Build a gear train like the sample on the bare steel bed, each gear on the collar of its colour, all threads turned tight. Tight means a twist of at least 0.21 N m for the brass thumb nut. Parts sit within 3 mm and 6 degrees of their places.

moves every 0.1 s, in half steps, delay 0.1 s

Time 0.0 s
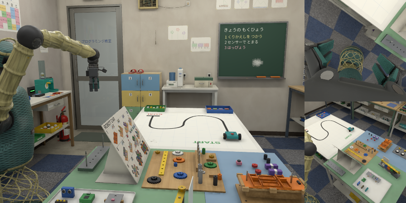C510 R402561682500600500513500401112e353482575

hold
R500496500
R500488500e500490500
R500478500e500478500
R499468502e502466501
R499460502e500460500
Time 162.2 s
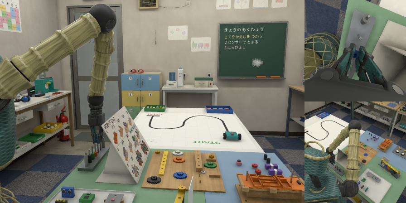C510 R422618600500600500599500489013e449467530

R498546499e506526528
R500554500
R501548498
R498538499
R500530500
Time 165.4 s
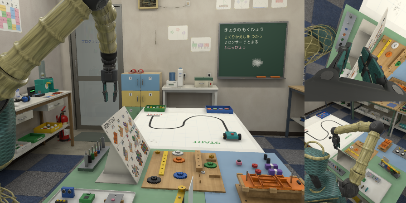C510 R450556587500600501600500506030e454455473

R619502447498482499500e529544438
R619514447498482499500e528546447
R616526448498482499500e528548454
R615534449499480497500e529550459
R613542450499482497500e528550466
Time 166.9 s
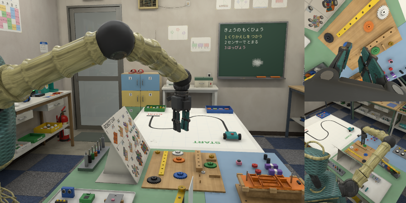C510 R537591548499600500588501548030e475496454

R585586463499498497500
R573586467499498497500e521556523
R562582472e520560520
R546576478
R530570487
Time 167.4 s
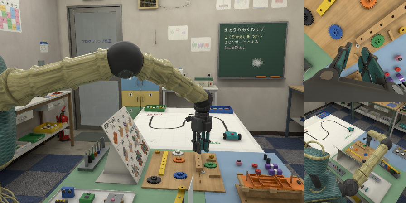C510 R557614539499600500587501549030e480511461

R513560494
R504548498
R500534500
R499522502
R499510502
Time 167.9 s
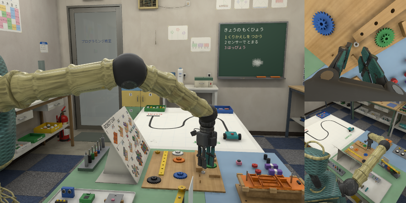C510 R560627538500600500587500549030e482516464

hold
hold
hold
hold
R497512501
R496524499
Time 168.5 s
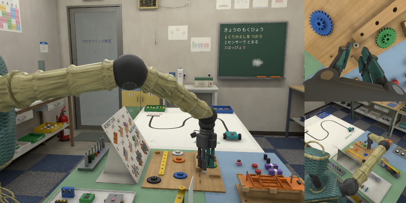C510 R561628538500600500587500549030e482517464

R496530499e503518502
R497526501e503518502
R499520502e502514504
R499514502
R500508500
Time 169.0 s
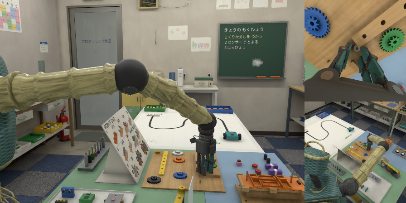C510 R560635538500600500587500549030e483521466

hold
hold
R497498501500500500470
hold
hold
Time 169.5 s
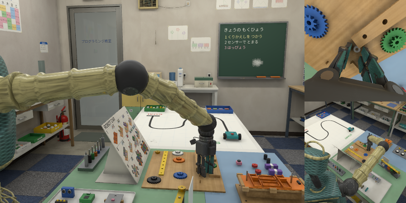C510 R560636538500600500587500549029e483521466

hold
hold
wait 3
R499496502
hold
hold
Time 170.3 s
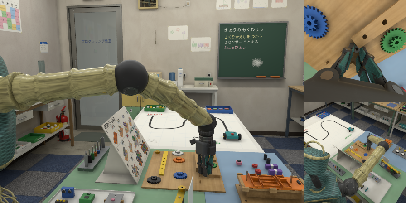C510 R560636538500600500587500549016e483521466

hold
R497472501
R496444502
R484424509500506500500
R467420517500514500500e491452482
R448412528497526501500e484442477
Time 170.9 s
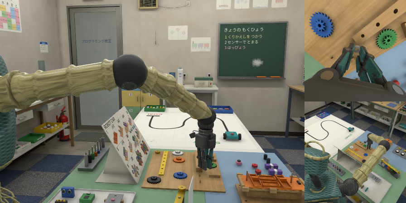C510 R559626539500600501588499548016e481515463

R431408536499536502500
R419408542499542502500
R414412546499544502500
R411416547499542502500e476434496
R409420547501542503500e477438499
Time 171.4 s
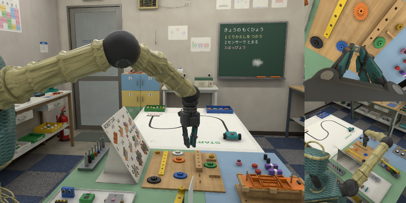C510 R540603548501600500599499517016e476497459

R409424547501542503500e475438505
R406426551499542502500e473436511
R402428553499544502500e472436517
R401430552499544502500e470436523
R401434552501542503500e468436527
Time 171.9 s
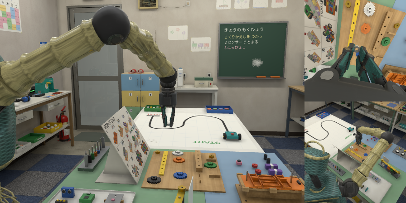C510 R516582561501600500597499478016e469479460

R400438553501542503500e466436530
R397442554501544503500e462436535
R396446556499544502500e461438541
R393450556499542502500e457438546
R392454558499542502500e454438551
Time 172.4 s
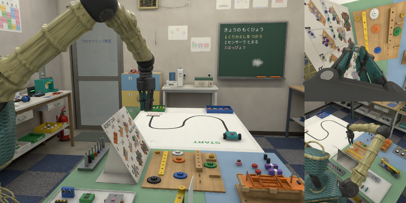C510 R489566575501600500581499441016e459461468

R389462558502542501500e451440556
R388470560502542501500e447442561
R388480560501542503500e445446569
R385492561501544503500e443452575
R385510561502544501500e441458581
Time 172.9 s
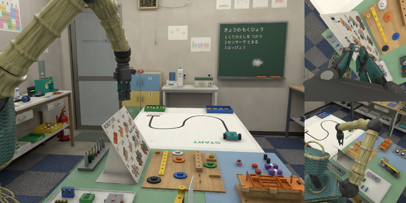C510 R456556592501600500549500413016e441442488

R389528558500542500500e440466590
R399550555500542500500e445476598
R407570549501542503500e447486602
R426586540502540501500e454498602
R442596529502538501500
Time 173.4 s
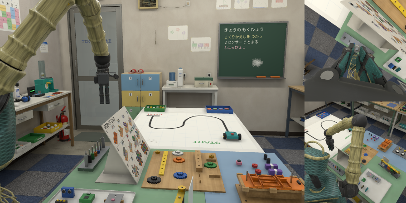C510 R431566605501600499515499401016e428436510

R460598521502532501500
R473594516502524501500
R482588509502514501500e492532569
R487582506e502536559
R493574503e502534552
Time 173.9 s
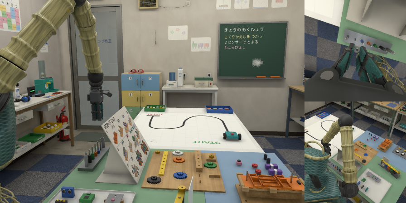C510 R421593611500600499489499401016e421444537

R494566501e501532546
R496554502e501528539
R498548499e498524535
R500538500e499520526
R500530500e500516522
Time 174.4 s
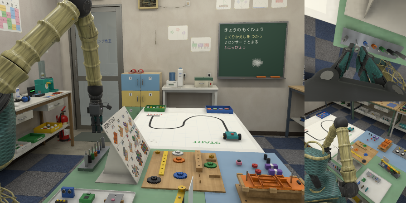C510 R420610611500600500489500401016e422451547

R500520500e499512516
R498514499e499508512
R498508499e499504504
R500502500e499502502
hold
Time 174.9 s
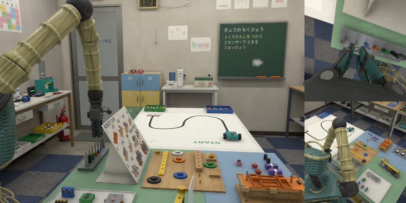C510 R420614611500600500489500401016e421453549

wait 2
R500502500
R498508499
R498510499
R498512499
R498510499
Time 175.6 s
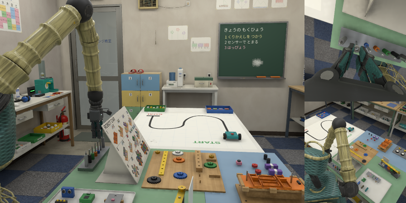C510 R420615611500600500489500401016e421454551

R500510500
R500510500
hold
hold
hold
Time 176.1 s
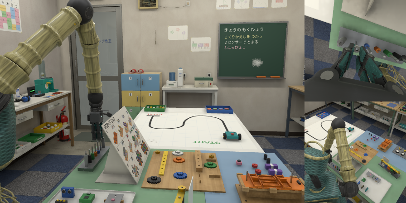C510 R420618611500600500489500401016e421455552

R500522500
R500546500e502530530
R500554500e501534534
R500546500e499530531
R498538499e498526528
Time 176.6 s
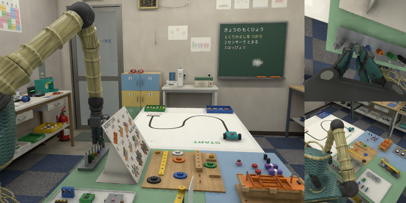C510 R420627611500600500489500401016e422462559

R498530499e497520522
R500522500e497516515
R500516500e499512509
Re499506504
R498502499
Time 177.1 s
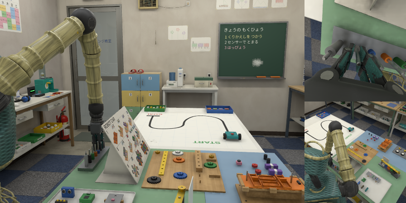C510 R420633611500600500489500401016e421466562

hold
hold
R498500499500500500511
hold
hold
